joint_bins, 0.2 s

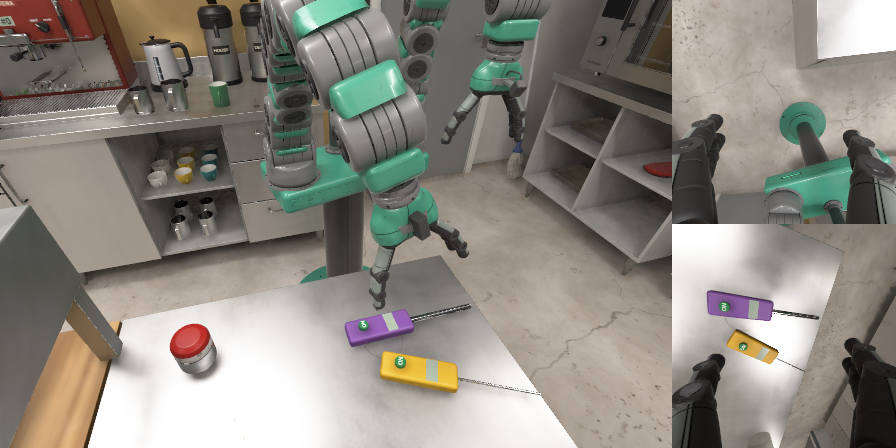R joints 9 14 2 11 15 30 -102, 732 -258 160, 14 28 -95, -3 96 28, 126, tips 0 -75 145, 12 74 147, -12 74 147. L joints -22 6 2 17 -3 31 88, 531 50 231, 0 0 -100, -37 -93 0, 126, tips 0 75 145, 12 -74 147, -12 -74 147. Camera 996 -522 538, -70 34 -62, 45 89 -2

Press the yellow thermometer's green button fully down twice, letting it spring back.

129 126 128 130 127 127 126 255 128 128 128 128 128 128 128 128 128 128 128 128 128 128 128 128 255 128 128 128 128 128 128 128 128 128
